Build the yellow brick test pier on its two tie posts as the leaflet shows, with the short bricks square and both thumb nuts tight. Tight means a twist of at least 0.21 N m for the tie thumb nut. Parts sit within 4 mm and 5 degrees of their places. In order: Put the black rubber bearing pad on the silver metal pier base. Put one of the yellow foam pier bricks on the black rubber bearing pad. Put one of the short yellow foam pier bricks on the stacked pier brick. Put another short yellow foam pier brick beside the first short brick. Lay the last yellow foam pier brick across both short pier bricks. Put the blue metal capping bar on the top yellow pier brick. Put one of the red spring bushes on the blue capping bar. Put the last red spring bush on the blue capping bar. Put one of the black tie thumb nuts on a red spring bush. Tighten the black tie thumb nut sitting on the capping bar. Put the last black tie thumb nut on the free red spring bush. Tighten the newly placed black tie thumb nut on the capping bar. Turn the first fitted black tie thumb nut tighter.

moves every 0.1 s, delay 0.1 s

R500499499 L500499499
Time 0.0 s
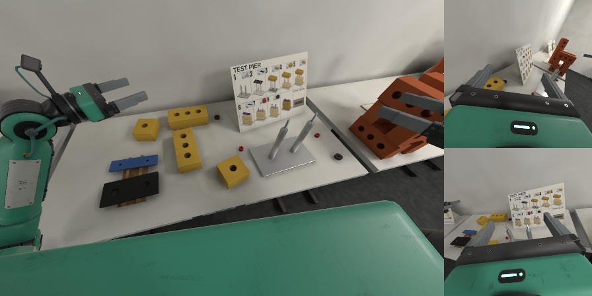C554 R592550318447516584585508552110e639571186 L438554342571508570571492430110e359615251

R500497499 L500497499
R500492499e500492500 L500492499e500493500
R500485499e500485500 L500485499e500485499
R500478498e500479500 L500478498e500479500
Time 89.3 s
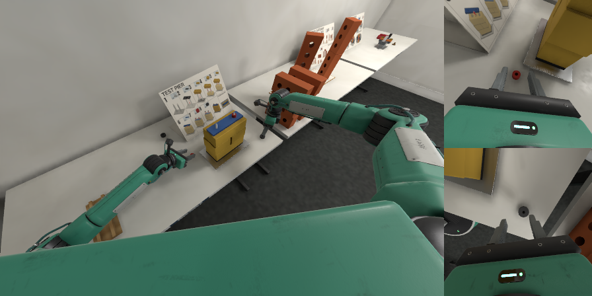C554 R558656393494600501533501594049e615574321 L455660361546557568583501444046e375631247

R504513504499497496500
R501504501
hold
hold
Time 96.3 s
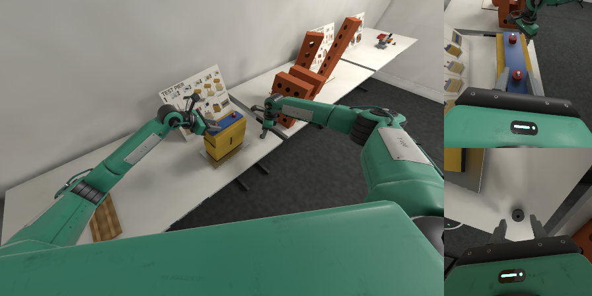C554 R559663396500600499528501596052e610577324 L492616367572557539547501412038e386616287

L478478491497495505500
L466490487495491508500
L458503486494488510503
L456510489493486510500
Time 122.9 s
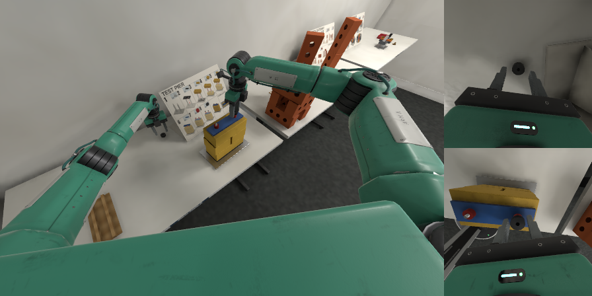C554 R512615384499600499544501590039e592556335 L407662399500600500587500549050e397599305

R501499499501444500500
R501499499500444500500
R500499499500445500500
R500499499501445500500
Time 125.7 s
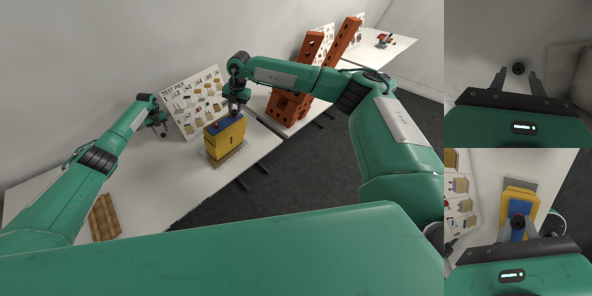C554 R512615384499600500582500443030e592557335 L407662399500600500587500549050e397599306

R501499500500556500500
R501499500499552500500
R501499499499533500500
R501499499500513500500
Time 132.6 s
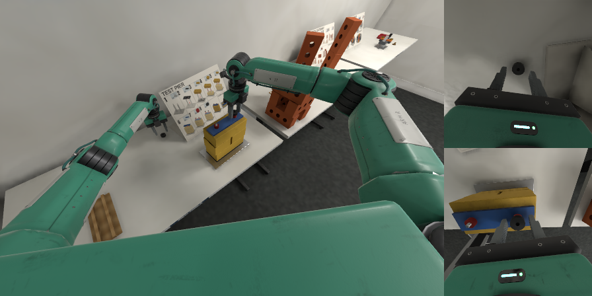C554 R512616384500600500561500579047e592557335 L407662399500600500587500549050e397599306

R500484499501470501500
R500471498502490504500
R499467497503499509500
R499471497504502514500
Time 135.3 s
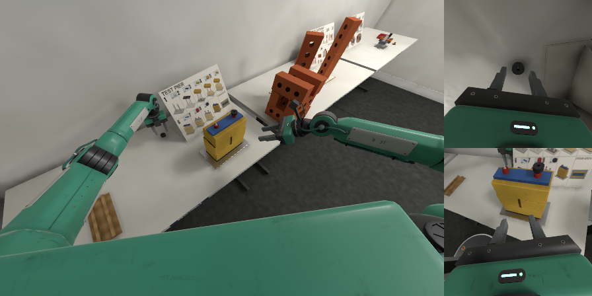C554 R538616353426559531539500592047e650566278 L407662399499600500587500549050e397599306

hold
L500509498
L501518497
L501518497501501500500
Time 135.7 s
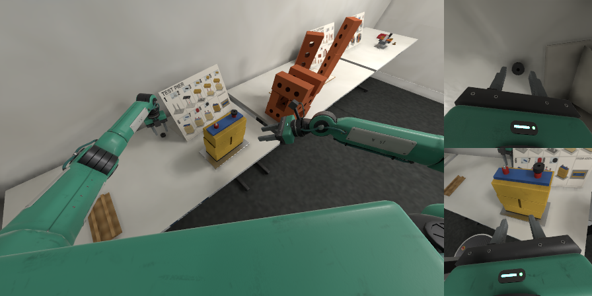C554 R538616353426559531538500592047e650566279 L407663399499600500587500549050e398599306

L500511499
L500506499
hold
hold
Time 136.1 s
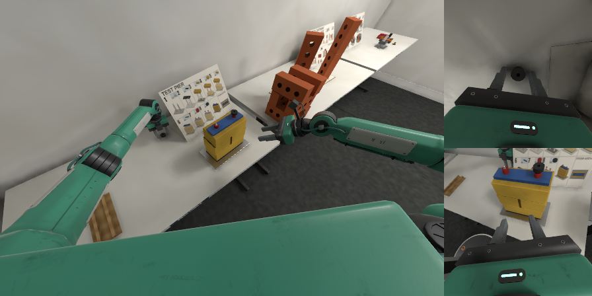C554 R538616353426559531539500592047e650566278 L407669399499600501587500549050e399601306

L499499499500500500473
hold
hold
hold
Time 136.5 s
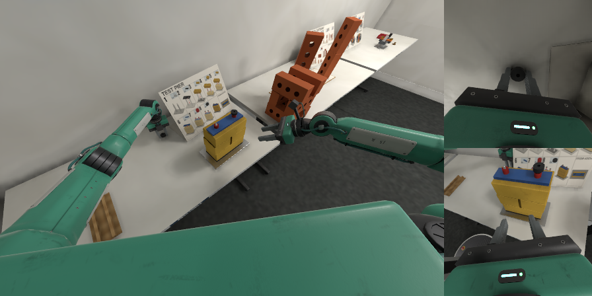C554 R538616353426559531539500592047e650566278 L407670399499600501587500549031e399601306

L500496498
L500482496
L501466492500499500490
L504459479500497499500
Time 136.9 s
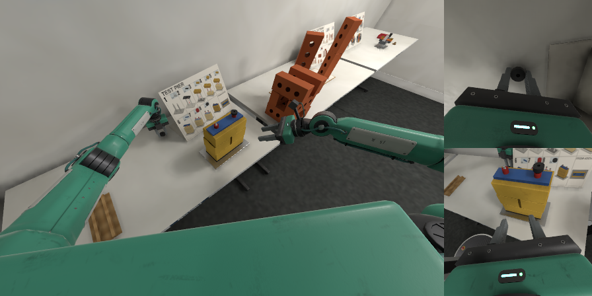C554 R538616353426559531538500592047e650566278 L407665398499600501587500549031e398601305

L508462465500496499500
L512463458499495500500e474511475
L516463460499495500500
L525463468499496499500
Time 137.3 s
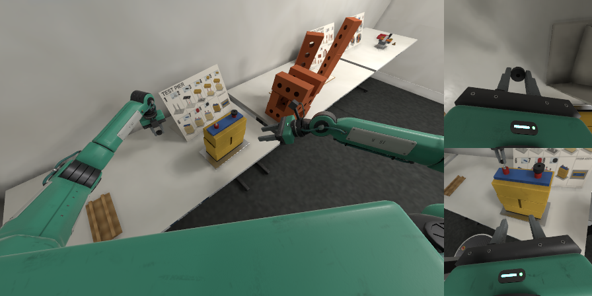C554 R538616353426559531538500592047e650566279 L412648384499600502584500554031e385604296

L533465477e494490503
L541467487e497476515
L545468494499500500500e502467523
L548471496e508468525
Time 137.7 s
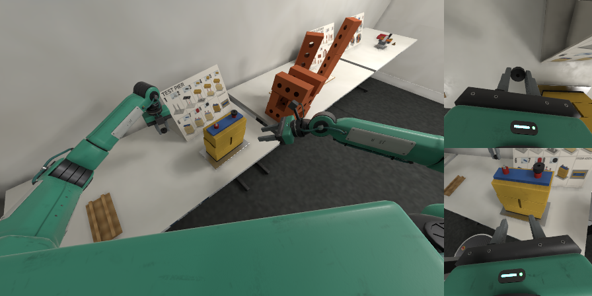C554 R538617353426559531539500592047e650566279 L426634376499600502583500556031e381601295

L549472494500499499500e512471524
L549475488500497499500e512472521
R499498498 L548476484500496500500e513473519
L547477479499495500500e513472518
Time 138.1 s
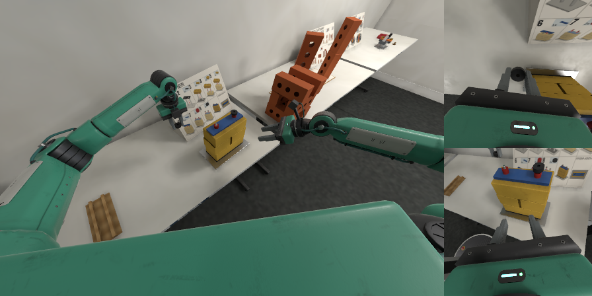C554 R538616353426559531539500592047e650566278 L448623373499600501581500558031e384588304

L546478477499494499500e515474517
L545479476500494499500e516478515
L547479476500494499500e521478516
L548480478500495500500e526478517
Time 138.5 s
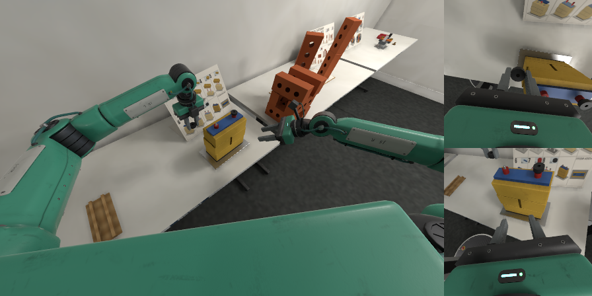C554 R538616353426559531539500592047e650566278 L468614363500600501576500565031e390577312

L547483485500497500500e533485517
L541490502499502500500e536491515
L531497518499506499500
L519504520500506499500
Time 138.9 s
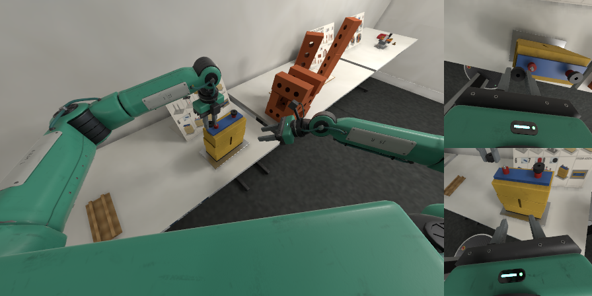C554 R538616353426559531539500592047e650566279 L487609361499600500575501566031e403570319

L509507514501504500500
L502504506
hold
L499499499
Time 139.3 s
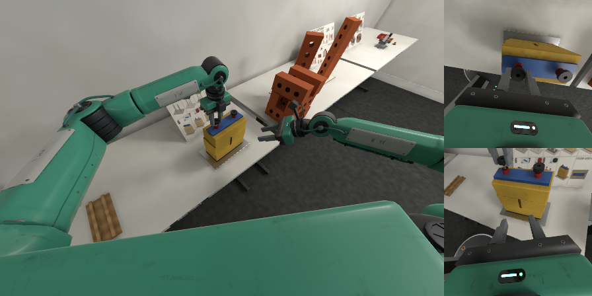C554 R538616353426559531539500592047e650566279 L491611366499600500578500562031e410569321

hold
hold
L499501500
L499502500
L499503499
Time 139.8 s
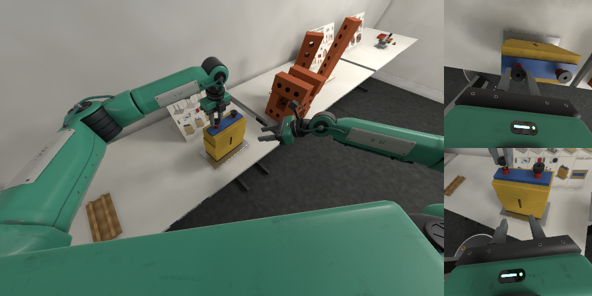C554 R538616353426559531539500592047e650566279 L491612366499600500578500562031e410569321

L499503499501500499500
L499504499
L498505499500504500500
L498505499500523500500
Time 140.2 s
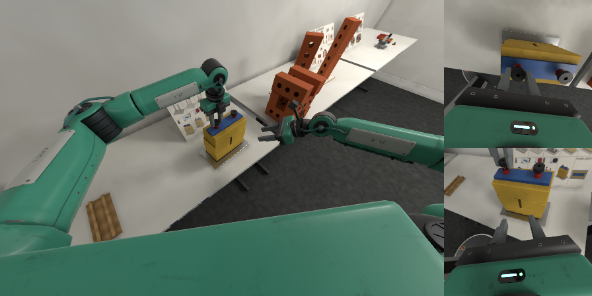C554 R538616353426559531539500592047e650566279 L491612367500600501579499561031e410570321

L499503499500543500500
L499502500500552500500
L499501500500555500500
L499501500500556500500
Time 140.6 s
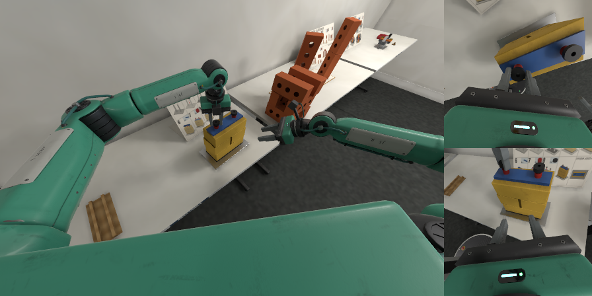C554 R538616353426559531539500592047e650566279 L491613366500600501600500504030e410568321

L499501500500556500500
L499501500500556500500
L499501500500556500500
L499501500500556500500
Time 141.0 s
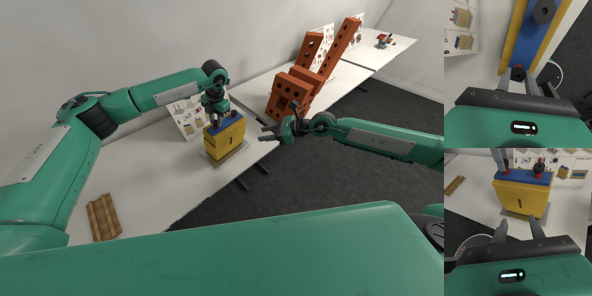C554 R538616353426559531539500592047e650566279 L491613366500600501570501429030e409566321

L499501500500555500500
L499501500500556500500
L500501500500556500500
L500501500500556500500
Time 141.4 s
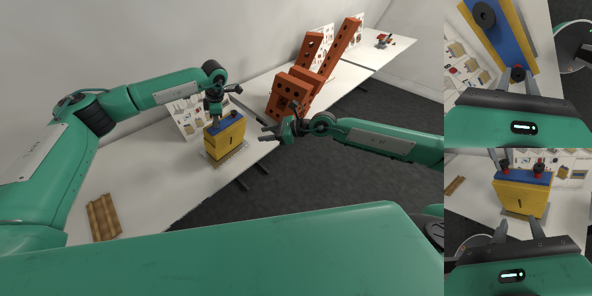C554 R538616353426559531539500592047e650566279 L490613367500600501497501400030e409563322

L500501500500555500500
L500501500500556500500
L500501500500556500500
L500501500500556500500
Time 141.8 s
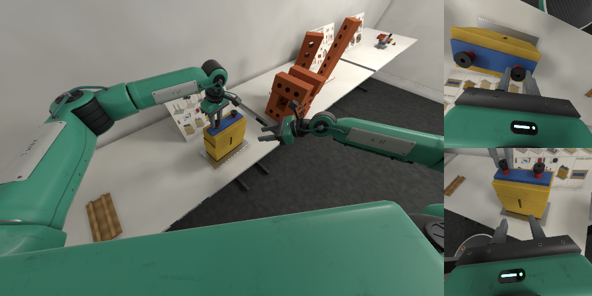C554 R538616353426559531538500592047e650566279 L491613367500600501424501434030e408562322

L500501500500555501500
L500501499500555501500
L500501499500556500500
L500501499500556500500
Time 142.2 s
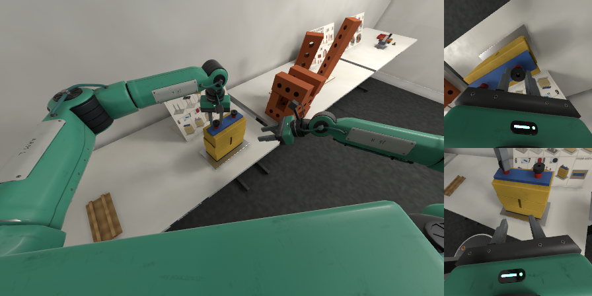C554 R538616353426559531539500592047e650566279 L491613367500600501400500510030e409560322

L499501499500553500500
L499500499500533500500
hold
L499500499500502500500
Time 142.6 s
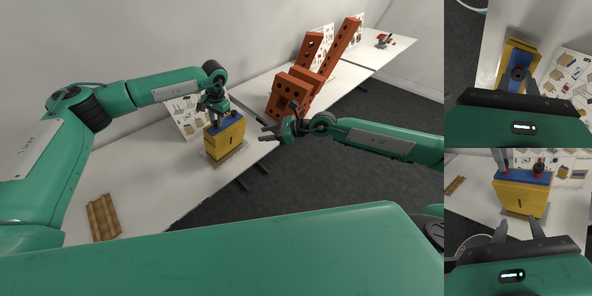C554 R538616353426559531539500592047e650566279 L491613367500600501423500564030e408559322

hold
hold
L499500499500477500510
L499500499500454500509
L499500499500445500500
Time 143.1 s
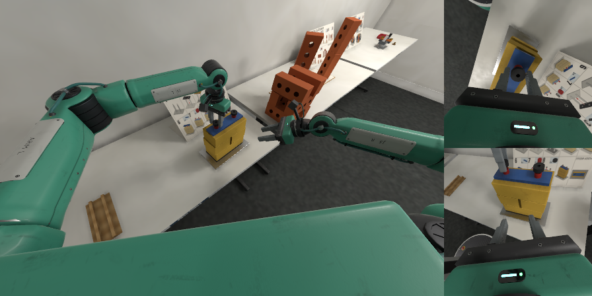C554 R538616353426559531539500592047e650566279 L491614367500600501411500546040e408559322

L499499499500444500500
L499499499500444500500e502507500
L499499499501443500500
L499499499501444500500
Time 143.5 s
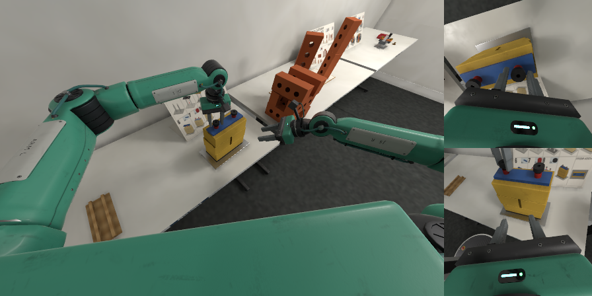C554 R538616353426559531539500592047e650566279 L491614367500600500406500465039e409561322

R499499499 L499498499500444500500
L499499498500444499500
L500499498501444499500
L499499499501444500500
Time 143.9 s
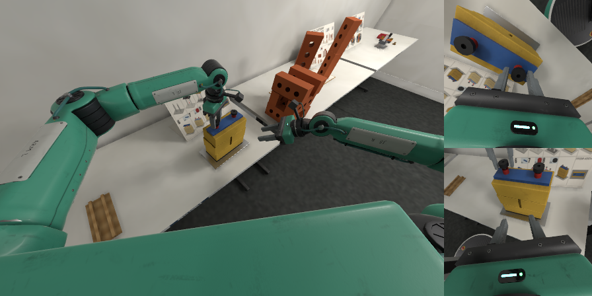C554 R538616353426559531539500592047e650566278 L490613366500600501464501407039e408562321

L499499499500445500500
L499499499500444500500
L499499499500444500500
L499499499500444500500
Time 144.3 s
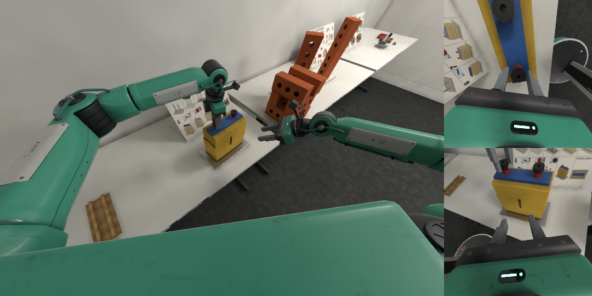C554 R538616353426559531539500592047e650566279 L491613367500600501544501410039e409564321

L499499498501444500500e501508499
L500499498501444500500
L499500499500444500500
L499499499500444500500
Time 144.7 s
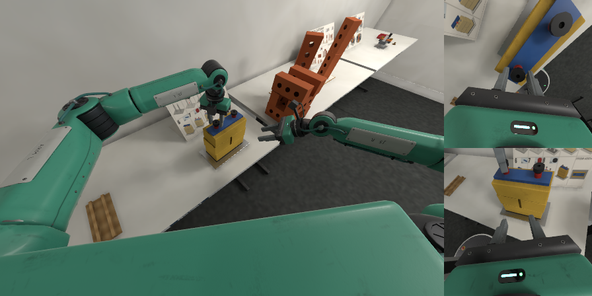C554 R538616353426559531539500592047e650566279 L491613366500600501596500473039e409566321

L499499499501444500500
L500499499501444500500
L499499499500444500500
L499499498500444500500
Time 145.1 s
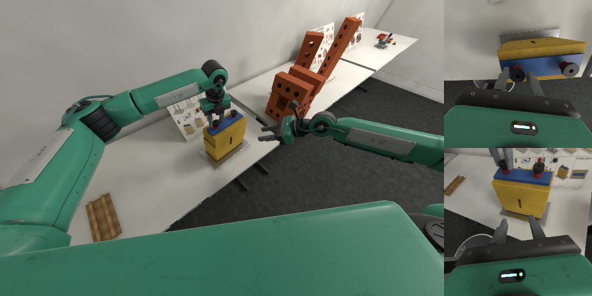C554 R538616353426559531539500592047e650566279 L491613367500600501585500553039e409569321

L499499499500452500483
L500499499500491500500
L500499499500532500500
L500500499500552500500
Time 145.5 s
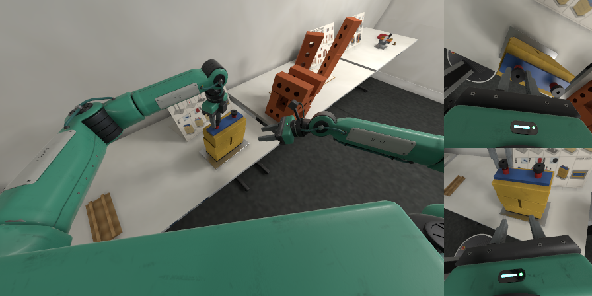C554 R538616353426559531538500592047e650566279 L491613367500600500560500580030e410570321

L500500499500557499500
L500500499500558499500
L500500499500556500490
L499499499500556500500
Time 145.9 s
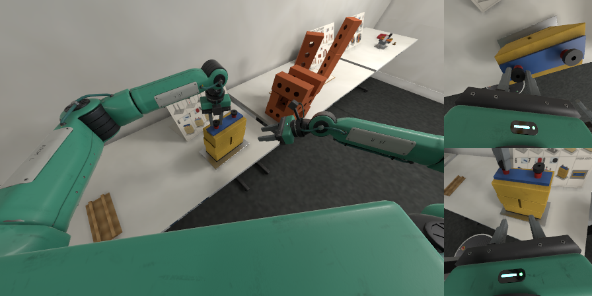C554 R538616353426559531539500592047e650566279 L491613367500600501600500510030e409568321

L499499499500557500500
L499499499500556500500
L499499499500556500500
L499499499500556500500
